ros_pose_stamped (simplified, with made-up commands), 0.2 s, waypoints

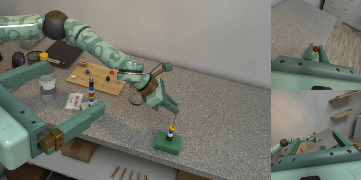R 373 -216 1447, 80 60 -7, 60 -80 -3, 110. L 714 59 1101, 75 -16 -64, -21 -98 0, 19. Base. Camera 375 -514 1699, 25 73 -64, 97 -23 11
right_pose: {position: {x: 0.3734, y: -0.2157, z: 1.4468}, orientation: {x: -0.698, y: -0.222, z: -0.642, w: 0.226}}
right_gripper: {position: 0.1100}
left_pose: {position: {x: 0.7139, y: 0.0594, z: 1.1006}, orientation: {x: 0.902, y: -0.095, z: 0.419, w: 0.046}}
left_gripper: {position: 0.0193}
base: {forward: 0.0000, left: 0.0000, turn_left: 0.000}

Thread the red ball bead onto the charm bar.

right_pose: {position: {x: 0.3731, y: -0.2154, z: 1.4469}, orientation: {x: -0.698, y: -0.223, z: -0.643, w: 0.226}}
left_pose: {position: {x: 0.7264, y: 0.0577, z: 1.0979}, orientation: {x: 0.901, y: -0.094, z: 0.420, w: 0.047}}
left_gripper: {position: 0.0095}
base: {forward: 0.0000, left: 0.0002, turn_left: 0.000}
